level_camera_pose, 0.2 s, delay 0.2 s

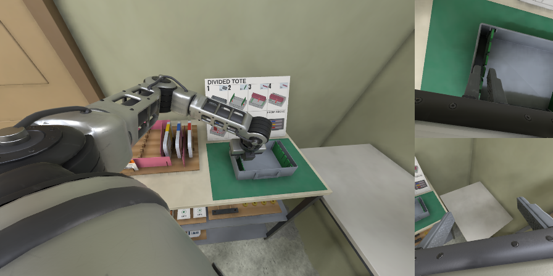R 470 -58 -52, 54 50 68, 84 -39 -38, 110. L 132 436 362, -3 93 35, 100 0 9, 13. Base. Head 42 43. Camera 501, 0 68 73, 100 0 0
R617485237554550568584461462110 L533609340497593535600500509013 B500500500 E500500

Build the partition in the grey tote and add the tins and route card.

L529597342497593535600500509013 E499500
